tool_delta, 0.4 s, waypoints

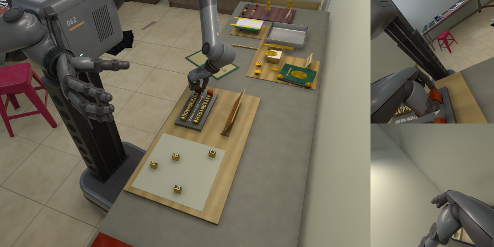R -149 327 421, 99 12 -11, -11 -4 -99, 96, tips 17 -13 122, 29 106 123, 6 107 125, -18 107 121. L 17 791 952, 0 100 2, 99 1 -11, 9, tips 16 -28 124, 25 -62 125, 6 -44 68, -13 -41 61. Camera 849, -3 73 69, 100 5 0

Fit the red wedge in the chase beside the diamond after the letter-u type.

R500500500 L500500503500500500491t501494499i499507498m500500501r500500500
